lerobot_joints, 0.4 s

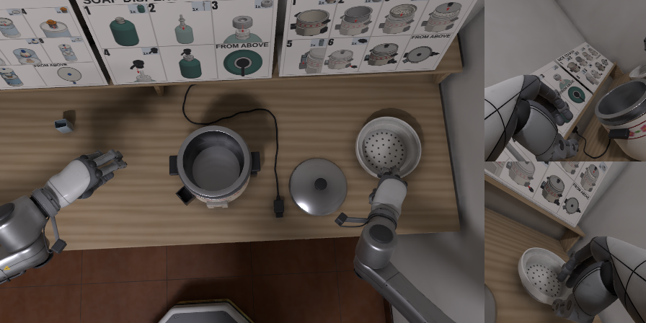R joints 26 84 -56 111 9 -58 103, 618 -545 918, 27 -18 -95, 81 -49 32, 26, tips 15 30 134, 25 73 135, 7 72 135, -11 43 71. L joints 53 64 -62 118 31 -19 46, 665 103 1063, 39 -42 -82, -52 64 -57, 30, tips 15 -28 134, 25 -74 135, 7 -74 135, -11 -44 71. Torso joints 734. Base. Camera 467 -174 2018, 21 -2 -98, -6 -100 0
{"right_j1.pos": 26.3, "right_j2.pos": 84.1, "right_j3.pos": -56.2, "right_j4.pos": 111.2, "right_j5.pos": 8.6, "right_j6.pos": -58.0, "right_j7.pos": 102.7, "right_grip.pos": 25, "right_thumb_x.pos": 15.3, "right_thumb_y.pos": 30.4, "right_thumb_z.pos": 133.8, "right_index_x.pos": 25.4, "right_index_y.pos": 72.7, "right_index_z.pos": 135.2, "right_middle_x.pos": 6.8, "right_middle_y.pos": 72.3, "right_middle_z.pos": 135.0, "right_ring_x.pos": -11.2, "right_ring_y.pos": 43.3, "right_ring_z.pos": 71.0, "left_j1.pos": 53.3, "left_j2.pos": 64.3, "left_j3.pos": -61.9, "left_j4.pos": 118.3, "left_j5.pos": 30.9, "left_j6.pos": -19.2, "left_j7.pos": 46.1, "left_grip.pos": 29, "left_thumb_x.pos": 14.8, "left_thumb_y.pos": -27.7, "left_thumb_z.pos": 133.9, "left_index_x.pos": 25.2, "left_index_y.pos": -73.6, "left_index_z.pos": 135.3, "left_middle_x.pos": 6.6, "left_middle_y.pos": -74.0, "left_middle_z.pos": 135.1, "left_ring_x.pos": -10.6, "left_ring_y.pos": -43.6, "left_ring_z.pos": 71.1, "t1.pos": 734.4, "forward.pos": 0.0, "left.pos": 0.0, "turn_left.pos": 0.0}

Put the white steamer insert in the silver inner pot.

{"right_j1.pos": 27.9, "right_j2.pos": 78.7, "right_j3.pos": -57.8, "right_j4.pos": 105.0, "right_j5.pos": 4.9, "right_j6.pos": -58.8, "right_j7.pos": 104.4, "right_grip.pos": 29, "right_thumb_x.pos": 14.5, "right_thumb_y.pos": 27.5, "right_thumb_z.pos": 134.2, "right_index_x.pos": 25.4, "right_index_y.pos": 73.7, "right_index_z.pos": 135.1, "right_middle_x.pos": 6.7, "right_middle_y.pos": 74.0, "right_middle_z.pos": 135.3, "right_ring_x.pos": -11.3, "right_ring_y.pos": 43.2, "right_ring_z.pos": 71.2, "left_j1.pos": 56.6, "left_j2.pos": 69.1, "left_j3.pos": -65.2, "left_j4.pos": 116.9, "left_j5.pos": 36.3, "left_j6.pos": -14.0, "left_j7.pos": 44.0, "left_grip.pos": 29, "left_thumb_x.pos": 14.4, "left_thumb_y.pos": -27.1, "left_thumb_z.pos": 133.9, "left_index_x.pos": 25.3, "left_index_y.pos": -73.4, "left_index_z.pos": 135.4, "left_middle_x.pos": 6.3, "left_middle_y.pos": -73.9, "left_middle_z.pos": 135.0, "left_ring_x.pos": -10.6, "left_ring_y.pos": -43.6, "left_ring_z.pos": 70.8, "t1.pos": 734.1, "forward.pos": -0.1, "left.pos": 0.0, "turn_left.pos": 0.0}
